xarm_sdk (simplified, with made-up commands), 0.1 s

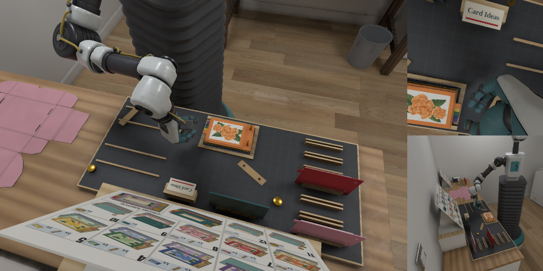R 375 -344 92, 4 81 -59, 2 -59 -81, 19, tips 15 30 125, 24 64 126, 6 64 126, -10 40 66, -21 39 59. Base. Camera 696 -639 725, -37 39 -85, 75 66 -3
arm.set_servo_cartesian([374.7, -343.9, 92.0, -126.0, -2.3, -0.8])
arm.set_gripper_position(166)
arm.move_thumb(15.1, 30.0, 124.7)
arm.move_index(24.0, 63.8, 125.5)
arm.move_middle(6.0, 63.7, 125.6)
arm.move_ring(-9.8, 39.9, 66.0)
arm.move_little(-21.1, 38.8, 59.4)
base.move(0.0, 0.0, 0.0)

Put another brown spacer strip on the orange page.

arm.set_servo_cartesian([368.1, -345.2, 89.7, -130.5, -6.0, 8.0])
arm.set_gripper_position(167)
arm.move_thumb(15.3, 29.9, 124.7)
arm.move_index(23.9, 63.9, 125.5)
arm.move_middle(6.0, 63.8, 125.6)
arm.move_ring(-9.8, 40.3, 65.9)
arm.move_little(-20.8, 38.8, 59.3)
